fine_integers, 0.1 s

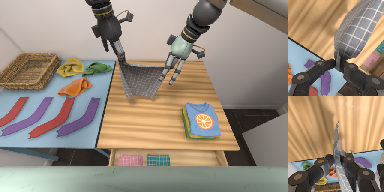R 535 -101 1092, 4 35 -94, -99 12 0, 0, tips 0 -11 146, 23 78 145, 0 4 148, -23 78 145. L 538 100 1146, -1 -14 -99, -85 -53 8, 0, tips 0 10 144, 23 -87 140, 0 -7 145, -23 -88 140. Base. Head 0 54. Camera 129 -1 1444, 58 0 -82, 0 -100 0
53520,-10150,109156,-18920,21385,3462,0,0,-1102,14621,2303,7800,14513,0,411,14833,-2303,7797,14505,53806,9959,114647,26392,-14565,896,0,0,1040,14406,2303,-8739,14001,0,-679,14535,-2303,-8764,13972,0,0,0,9,9499

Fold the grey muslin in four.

53122,-10386,111547,-20247,21520,2517,0,0,-11,14156,2303,7766,14528,0,-1370,13963,-2303,7762,14520,53434,10323,114076,26086,-15158,955,0,0,810,14318,2303,-8772,13982,0,-371,14421,-2303,-8772,13965,-11,-2,-1,26,9502
